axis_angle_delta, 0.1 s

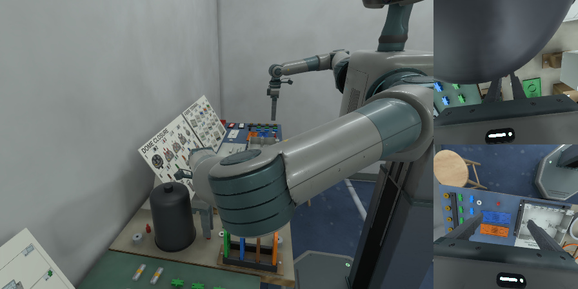R 351 -604 169, 0 0 -100, 0 100 0, 128. L 548 243 38, 0 0 -100, 0 -100 0, 24. Base. Camera 373 785 601, 22 -88 -41, -97 -22 -4

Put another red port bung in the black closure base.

right rotation: -0.71 -0.70 0.09 0.1
left position: 0.0 0.0 -0.4; rotation: -0.32 -0.95 0.02 0.1
base: 0.0 0.0 0.0
